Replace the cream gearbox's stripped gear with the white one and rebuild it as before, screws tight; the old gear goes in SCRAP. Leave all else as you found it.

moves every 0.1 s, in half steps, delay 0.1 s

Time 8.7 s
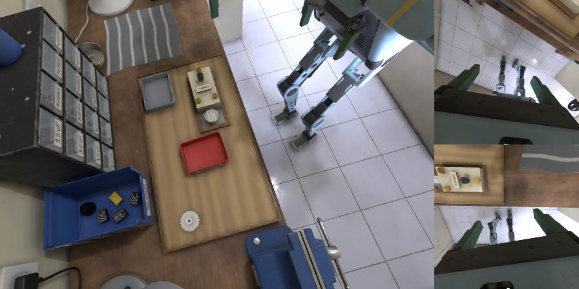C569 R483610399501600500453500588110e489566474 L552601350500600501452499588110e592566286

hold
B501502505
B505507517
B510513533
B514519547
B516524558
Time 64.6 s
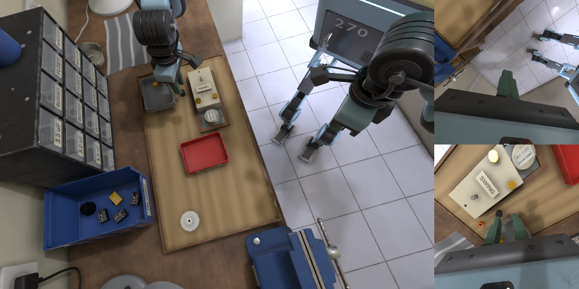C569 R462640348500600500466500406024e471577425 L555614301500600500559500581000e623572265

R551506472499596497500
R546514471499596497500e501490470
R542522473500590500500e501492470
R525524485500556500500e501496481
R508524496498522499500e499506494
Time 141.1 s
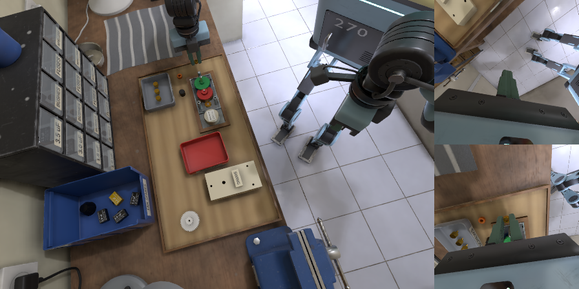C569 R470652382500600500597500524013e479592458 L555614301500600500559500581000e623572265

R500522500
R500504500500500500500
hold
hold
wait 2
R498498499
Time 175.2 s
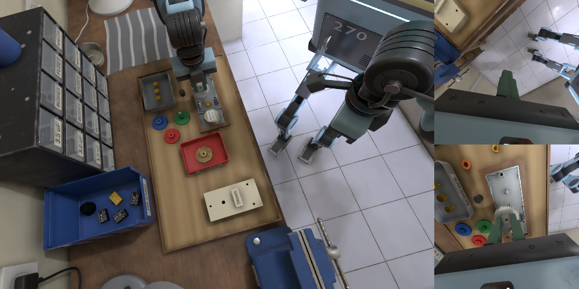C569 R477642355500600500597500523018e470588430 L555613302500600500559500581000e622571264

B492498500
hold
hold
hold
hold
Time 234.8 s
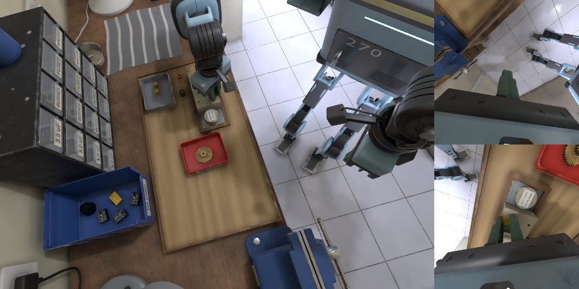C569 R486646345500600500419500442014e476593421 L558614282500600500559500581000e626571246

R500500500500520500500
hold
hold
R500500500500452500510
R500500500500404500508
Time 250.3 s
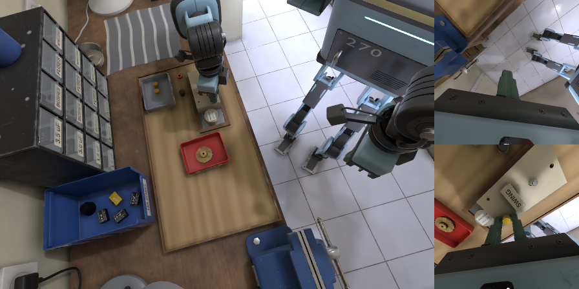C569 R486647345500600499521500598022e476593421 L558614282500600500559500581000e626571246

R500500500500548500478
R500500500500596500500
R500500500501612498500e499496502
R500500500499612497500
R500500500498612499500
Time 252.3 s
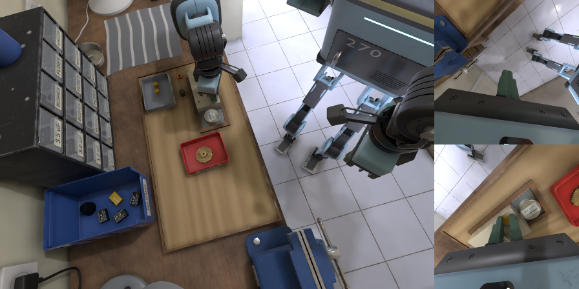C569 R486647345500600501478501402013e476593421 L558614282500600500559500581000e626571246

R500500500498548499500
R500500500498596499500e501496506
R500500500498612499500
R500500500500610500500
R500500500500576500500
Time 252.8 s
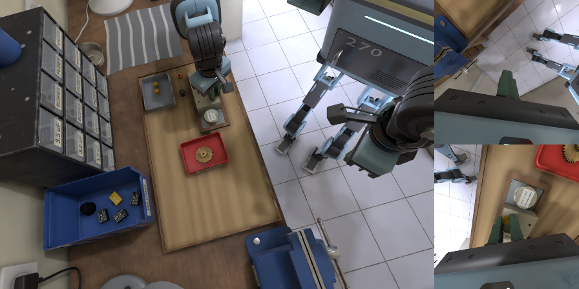C569 R486647345500600501417501444014e476593421 L558614282500600500559500581000e626571246

hold
R500500500499506502500
hold
R500500500500502500500
hold
R500500500500498500510
R500500500500462500508
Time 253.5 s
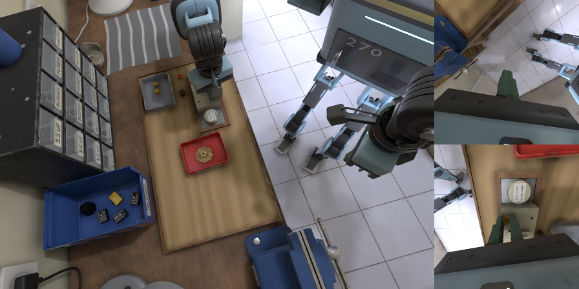C569 R486647345500600500410500456015e476593421 L558614282500600500559500581000e626571246

R500500500500418500500e500496500
R500500500499394502500
R500500500499388502500
R500500500502388501500
R500500500502388501500e499496502
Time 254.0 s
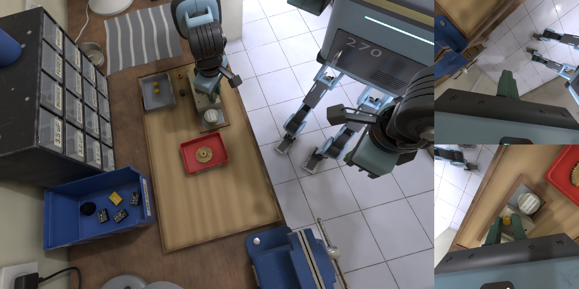C569 R486647345500600500473500404022e476594421 L558614282500600500559500581000e626571246

R500500500502412501500
R500500500500458500500
hold
hold
hold
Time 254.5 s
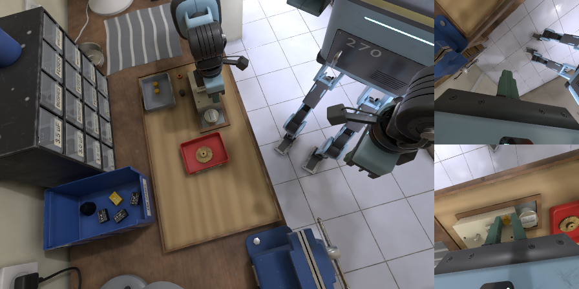C569 R486647345500600500523500403022e476593421 L558614282500600500559500581000e626571246

R500500500500548500478
R500500500500590500500
R500500500500568500500
R500500500500526500500
hold
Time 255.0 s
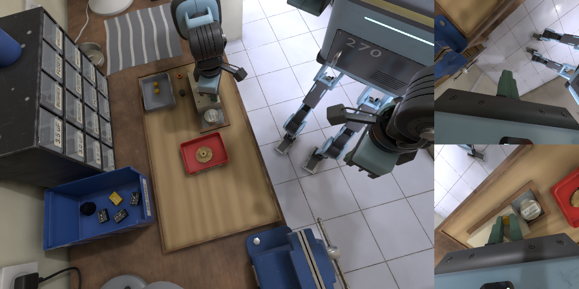C569 R486647345500600501478501402014e476594421 L558614282500600500559500581000e626571246

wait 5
R501500503
hold
hold
hold
R501500503498548499500
R501500503498596499500e501494506
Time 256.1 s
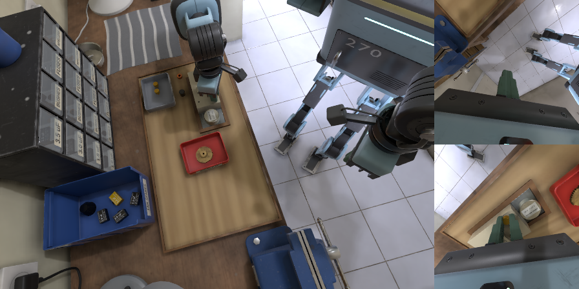C569 R486647345500600500456500410014e476594421 L558614282500600500559500581000e626571246

R501500503498612499500
R501500503500612500500
R501500503500576500500
R502500501500532500500
hold
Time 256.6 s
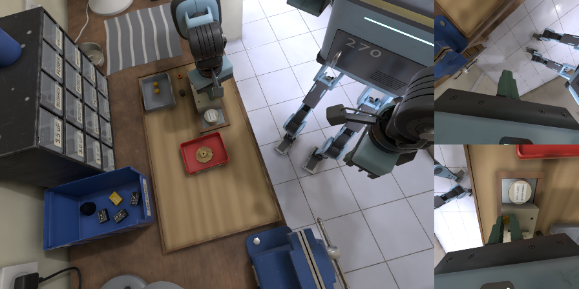C569 R486647345500600500410500456014e476593421 L558614282500600500559500581000e626571246

hold
R502500501500454500510
R502500501500406500508
R500500500500388500500e500496500
R498500499501388503500
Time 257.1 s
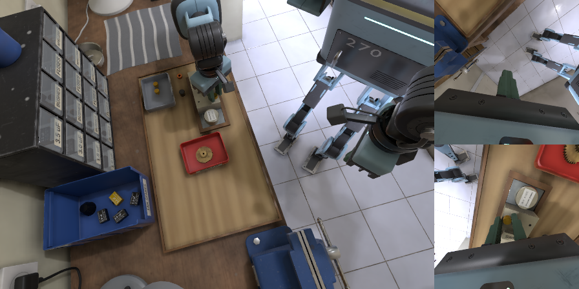C569 R486647345500600500457500410022e476593421 L558614282500600500559500581000e626571246

R498500499501388503500
R500500500502388501500
R499500502500422500500
R500500500500468500500
hold
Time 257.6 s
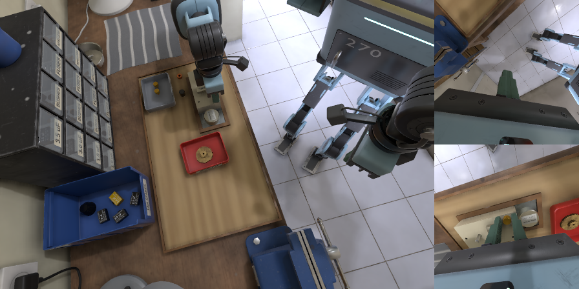C569 R486647345500600500523500403022e476594421 L558614282500600500559500581000e626571246

hold
R500500500498548499478e501492506
R500500500498590499500
R500500500500566500500
R500500500500524500500
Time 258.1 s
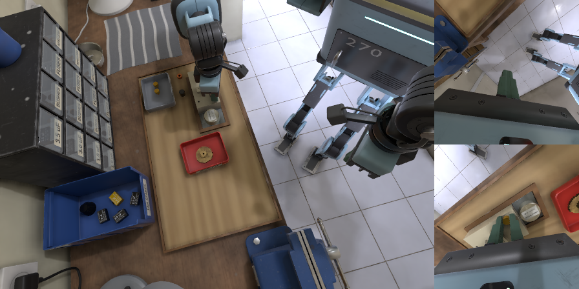C569 R486647345500600500481500402014e476593421 L558614282500600500559500581000e626571246

hold
hold
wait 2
R499500502500548500500
R499500502498596499500
R500500500498612499500
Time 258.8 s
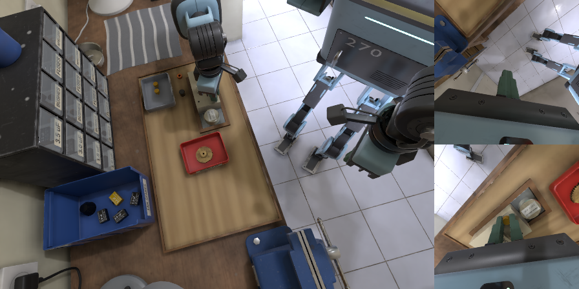C569 R486647345500600500447500415014e476593421 L558614282500600500559500581000e626571246

R500500500498612499500e500496500
R500500500500576500500
R500500500500530500500
hold
hold
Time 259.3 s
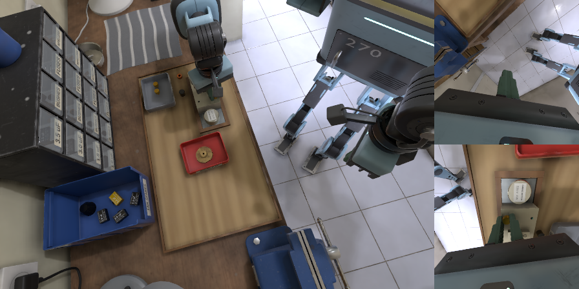C569 R486647345500600500411500455014e476593421 L558614282500600500559500581000e626571246

R500500500500502500510
hold
hold
hold
R500494500500496500500
R502474501500488500500
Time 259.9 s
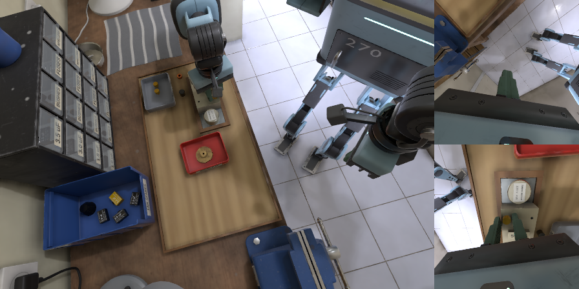C569 R486646345500600501411500455024e476593421 L558614282500600500559500581000e626571246

R491464503500472500500
R468472508500442500500
R451482512500420500500
R441492516500412500500
R441496516499410502500
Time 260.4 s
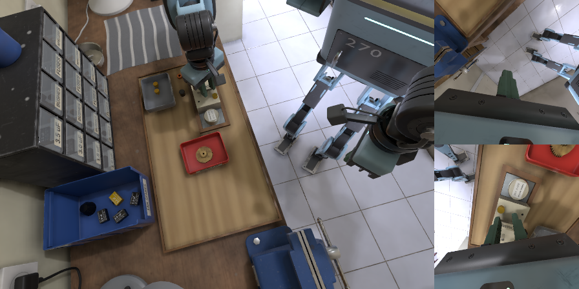C569 R477640347501600500449501414024e476592424 L558614282500600500559500581000e626571246

R441498516501410503500e504494515
R439500515501410503500
R439500515502410501500
R440502517502410501500
R441500516499410502500
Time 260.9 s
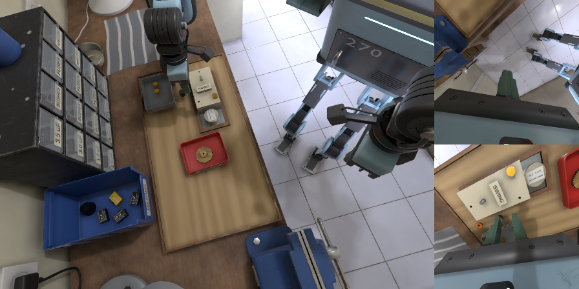C569 R462640351500600501523501403024e477592426 L558614282500600500559500581000e626571246

R439500515499410502500
R439500515501410503500
R441502516502410501500
R441510516502410501500e497496491
R442520514499408502500e497496491
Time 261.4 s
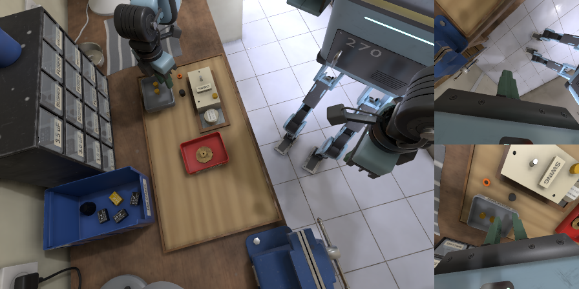C569 R445640356500600500588500453024e477592425 L558614282500600500559500581000e626571246

R452528511499410502500
R468540508501416503500
R482538505502436501500
R493518503500468500500
hold
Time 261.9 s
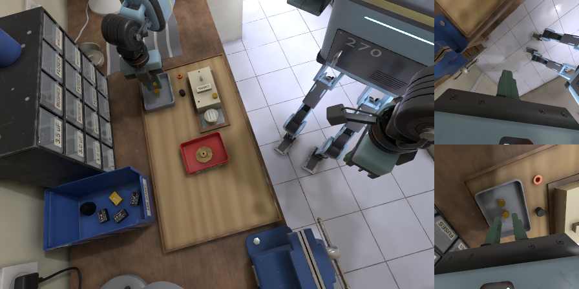C569 R436649358500600500597500523024e476594423 L558614282500600500559500581000e626571246

hold
hold
R501510498
R501520498
R500524500
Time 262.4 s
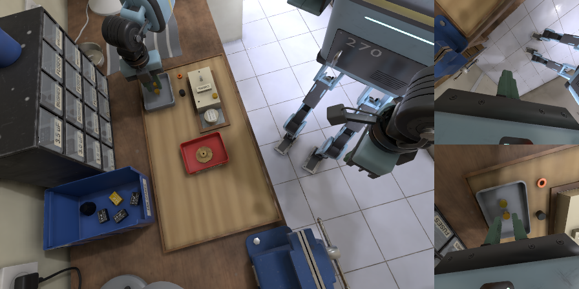C569 R436650358500600500597500524024e476594424 L558614282500600500559500581000e626571246

R500522500
R500514500
hold
hold
R500500500500500500488
hold
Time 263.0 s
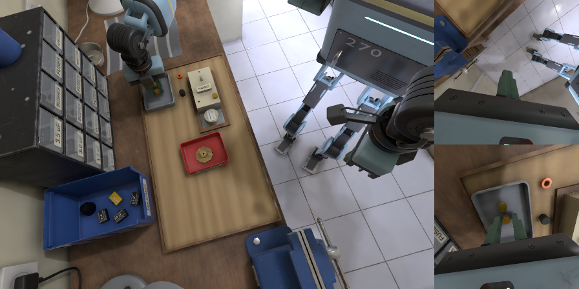C569 R436654358500600500597500524024e476595423 L558614282500600500559500581000e626571246

hold
R500500500500500500495
hold
R501496498
R501490498500496500500
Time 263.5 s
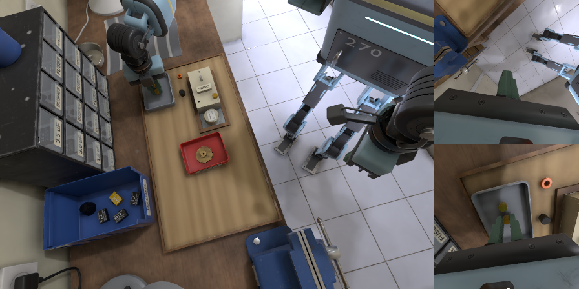C569 R436654358500600500597500524014e476595423 L558614282500600500559500581000e626571246

R500474500500478500500
R502456501502454501500
R509440497502426501500
R521438490500402500500
R538450483500392500500e500484500
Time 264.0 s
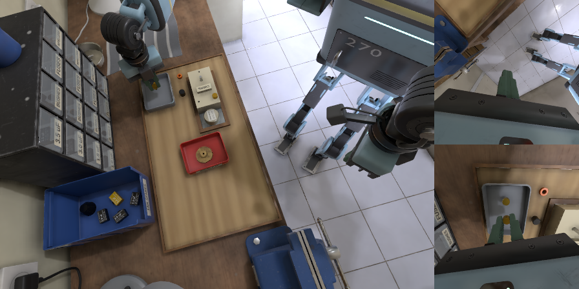C569 R437643357500600500578500563014e476592424 L558614282500600500559500581000e626571246

R555466477502390501500e500484500
R562482472502390501500
R565494472500390500500
R566498470500390500500
R566500470500390500500
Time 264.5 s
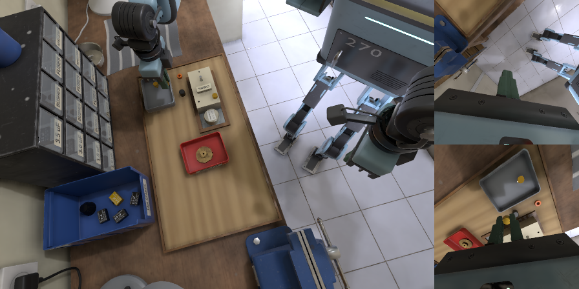C569 R455636350499600499474500596014e476591423 L558614282500600500559500581000e626571246

R566502470502390501500
R566504470502392501500e495496482
R560512473500394500500
R550518476501404498500
R529518486500442500500
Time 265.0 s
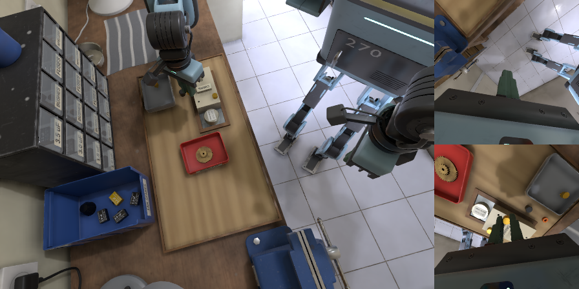C569 R470638342500600500407500537014e475591418 L558614282500600500559500581000e626571246

R509512497500480500500
hold
hold
hold
hold
R500504500
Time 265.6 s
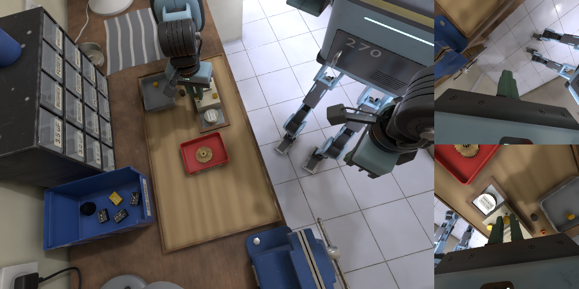C569 R473640341500600500402500521014e475592418 L558614282500600500559500581000e626571246

R500506500
R502510501
R500510500
R500512500
R500512500
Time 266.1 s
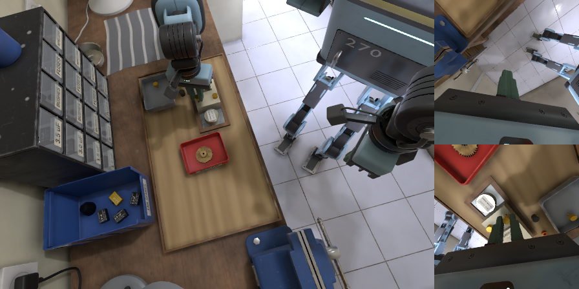C569 R473643341500600500402500521014e475593418 L558614282500600500559500581000e626571246

R500512500
R500510500
R500510500
R500510500
R500508500
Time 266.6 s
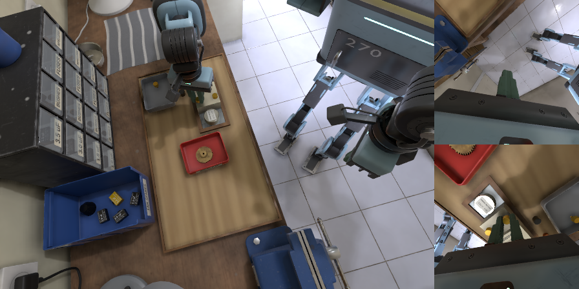C569 R473645342500600500402500521014e475594418 L558614282500600500559500581000e626571246

hold
hold
R500504500500548500500
R500504500500598500500e500496500
R500504500498616499500
R500504500498618499500
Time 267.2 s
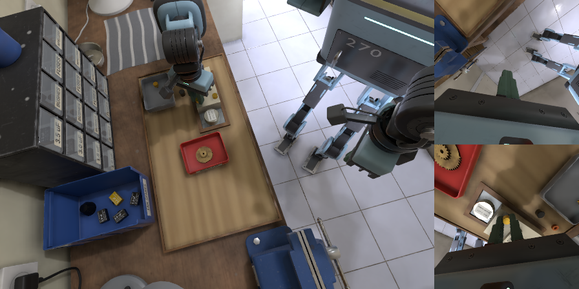C569 R473646342500600500422500563014e475593419 L558614282500600500559500581000e626571246

R501504498499618497500
R501504498499618497500
R501504498498618499500e500496500
R501504498498618499500
R501504498498620499500
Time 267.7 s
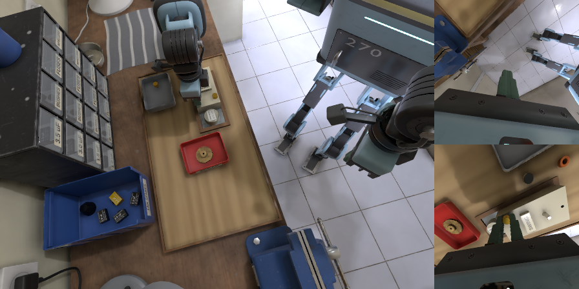C569 R473646342500600501533500595014e475593418 L558614282500600500559500581000e626571246

R501504498498618499500
R501504498498618499500
R501504498498618499500e501496503
R501504498498618499500
R499504497498618499500
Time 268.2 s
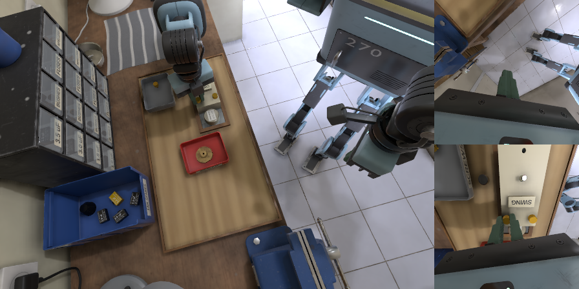C569 R473646342500600501599500512014e475593418 L558614282500600500559500581000e626571246

R499504497498618499500
R499504497498618499500
R499504497498618499500e500496500
R499504497498618499500
R499504497498618499500
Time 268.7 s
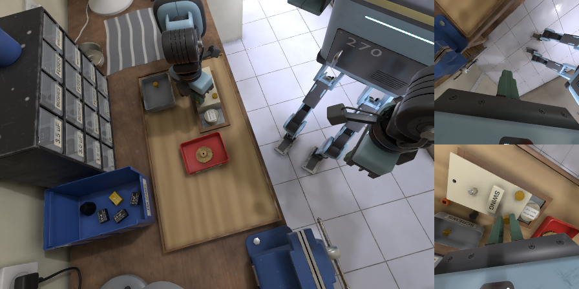C569 R473646342500600500555500416014e475593418 L559614282500600500559500581000e626571246

R499504497500616500500
R499504497500616500500
R498504499498618499500e500496500
R498504499498618499500
R498504499498618499500
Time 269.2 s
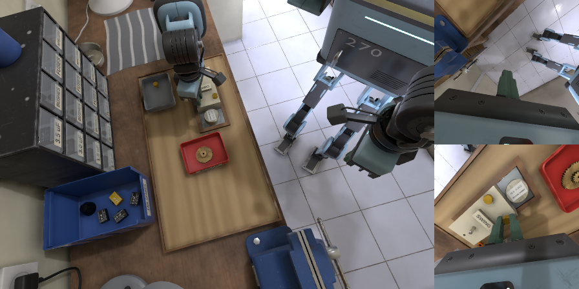C569 R473646342500600500459500409014e475593418 L559614282500600500559500581000e626571246

R498504499498618499500
R498504499498610499500
R500504500500568500500
R500504500500524500500
hold
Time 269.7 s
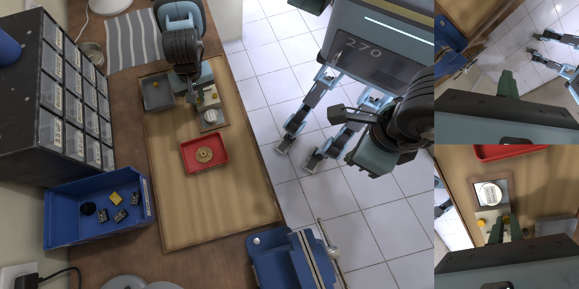C569 R473646342500600500404500471014e475594418 L558614282500600500559500581000e626571246

hold
R500500500
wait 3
R500502500500454500510
R500504500500406500508
R500504500502388501500
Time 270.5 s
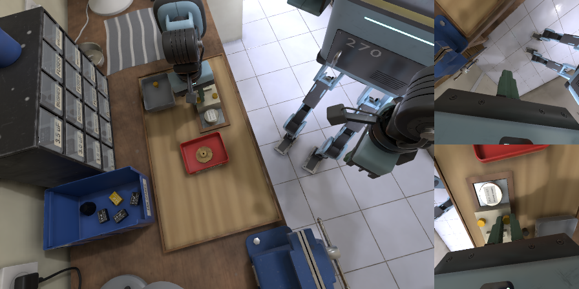C569 R473646342500600500420500440023e475595418 L558614282500600500559500581000e626571246

R500500500501388503500
R500500500499388502500e501494503
R500500500500388500500
R500500500502388501500
R500500500502388501500
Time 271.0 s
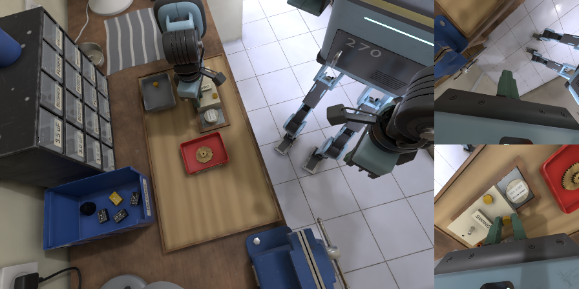C569 R473646342500600500514500401022e475594418 L558614282500600500559500581000e626571246

R500500500502388501500
R500500500500388500500e500496500
R500500500500388500500
R500500500499386502500
R500500500499386502500
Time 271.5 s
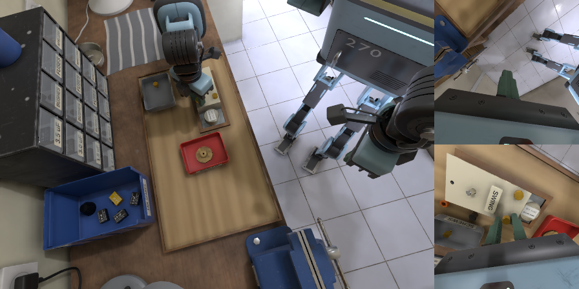C569 R473646342500600500594500465022e475595418 L558614282500600500559500581000e626571246

R500500500502388501500
R500500500502388501500e499494497
R498500499500388500500
R500500500500388500500
R500500500502388501500
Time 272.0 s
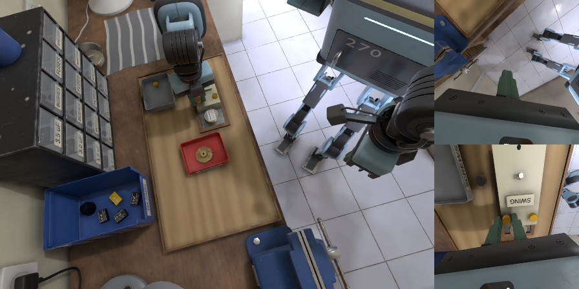C569 R473646341500600500576500565022e475594418 L558614282500600500559500581000e626571246

R500500500501388503500
R500500500500388500500e501496503
R500500500500388500500
R500500500500388500500
R500502500502386501500
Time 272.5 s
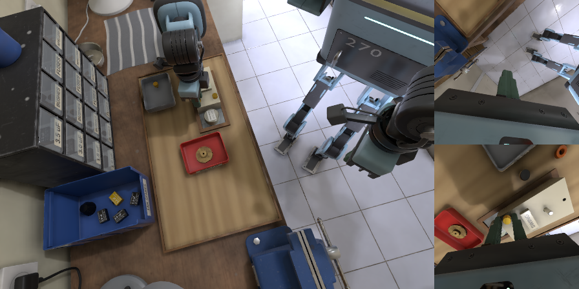C569 R473646341500600500490500600022e475594418 L558614282500600500559500581000e626571246

R500500500501388503500
R500500500501388503500e500494500
R500500500502388501500
R500500500500390500500
R500500500500422500500
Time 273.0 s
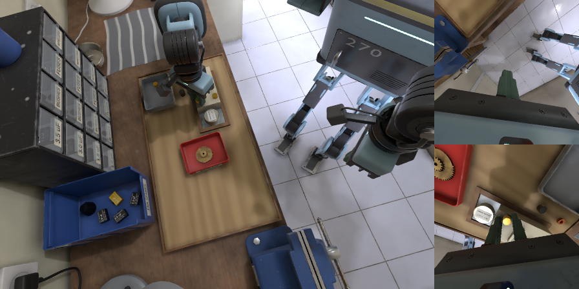C569 R473646341500600500408500539022e475594419 L558614282500600500559500581000e626571246

R500500500500466500500
hold
hold
R500500500500550500490
R500500500500596500500
